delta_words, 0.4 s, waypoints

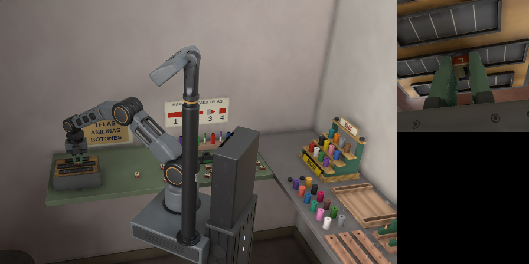R -533 990 1561, 0 100 -1, 97 0 24, 18. Base. Camera 1095, 1 47 88, 100 -3 0

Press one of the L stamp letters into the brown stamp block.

R down 23 close 18 B500500500
